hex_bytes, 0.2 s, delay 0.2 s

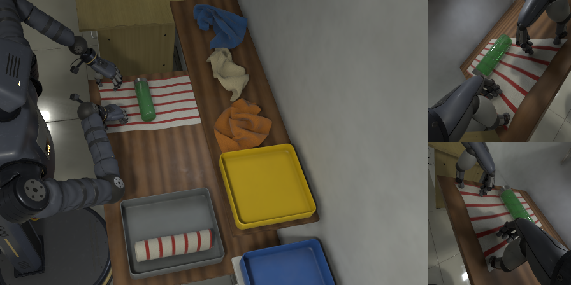R -219 1549 1054, 2 100 2, 66 -2 75, 49, tips 14 15 124, 21 77 125, 4 80 125, -12 76 122, -28 78 109. L -258 1549 1238, 2 100 0, -98 3 19, 48, tips 15 -16 124, 21 -78 125, 4 -79 125, -12 -80 122, -27 -81 109. Base. Camera 2424, 10 84 54, 99 -12 0

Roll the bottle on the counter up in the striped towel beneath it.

7F77FC7F38008008008E37FC80B8008008018008007E48008008268008018208008008008008008008009327FF7EB7FE8008057FF800815801800800800800800800800800800
